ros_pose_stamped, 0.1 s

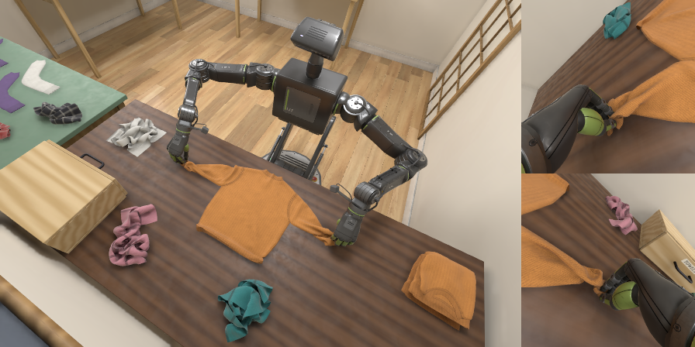R 534 -367 16, 0 0 -100, 100 0 0, 0, tips 15 36 126, 21 51 126, 4 49 126, -13 47 121, -27 49 110. L 534 365 19, 1 0 -100, -100 1 -1, 0, tips 15 -37 126, 21 -52 126, 4 -50 126, -13 -47 122, -28 -50 110. Base. Camera 955 217 886, -51 -23 -83, -48 88 5
right_pose: {position: {x: 0.5337, y: -0.3667, z: 0.0158}, orientation: {x: 0.707, y: 0.707, z: -0.001, w: 0.002}}
right_gripper: {position: 0.0000}
right_thumb: {thumb_x: 0.0149, thumb_y: 0.0356, thumb_z: 0.1256}
right_index: {index_x: 0.0214, index_y: 0.0511, index_z: 0.1259}
right_middle: {middle_x: 0.0037, middle_y: 0.0495, middle_z: 0.1255}
right_ring: {ring_x: -0.0126, ring_y: 0.0468, ring_z: 0.1211}
right_little: {little_x: -0.0272, little_y: 0.0493, little_z: 0.1095}
left_pose: {position: {x: 0.5340, y: 0.3648, z: 0.0186}, orientation: {x: -0.704, y: 0.710, z: -0.002, w: 0.006}}
left_gripper: {position: 0.0000}
left_thumb: {thumb_x: 0.0148, thumb_y: -0.0366, thumb_z: 0.1256}
left_index: {index_x: 0.0210, index_y: -0.0521, index_z: 0.1259}
left_middle: {middle_x: 0.0039, middle_y: -0.0504, middle_z: 0.1258}
left_ring: {ring_x: -0.0125, ring_y: -0.0474, ring_z: 0.1219}
left_little: {little_x: -0.0279, little_y: -0.0495, little_z: 0.1097}
base: {forward: 0.0000, left: 0.0000, turn_left: 0.000}

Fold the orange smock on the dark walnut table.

right_pose: {position: {x: 0.5324, y: -0.3672, z: 0.0122}, orientation: {x: 0.707, y: 0.707, z: -0.005, w: -0.001}}
right_thumb: {thumb_x: 0.0179, thumb_y: 0.0662, thumb_z: 0.1131}
right_index: {index_x: 0.0199, index_y: 0.0386, index_z: 0.1199}
right_middle: {middle_x: 0.0047, middle_y: 0.0404, middle_z: 0.1216}
right_ring: {ring_x: -0.0126, ring_y: 0.0471, ring_z: 0.1211}
right_little: {little_x: -0.0275, little_y: 0.0496, little_z: 0.1095}
left_pose: {position: {x: 0.5335, y: 0.3652, z: 0.0151}, orientation: {x: -0.704, y: 0.710, z: 0.000, w: 0.003}}
left_thumb: {thumb_x: 0.0209, thumb_y: -0.0830, thumb_z: 0.0989}
left_index: {index_x: 0.0186, index_y: -0.0257, index_z: 0.1129}
left_middle: {middle_x: 0.0048, middle_y: -0.0384, middle_z: 0.1188}
left_ring: {ring_x: -0.0125, ring_y: -0.0478, ring_z: 0.1219}
left_little: {little_x: -0.0277, little_y: -0.0504, little_z: 0.1097}
base: {forward: 0.0000, left: -0.0001, turn_left: 0.000}
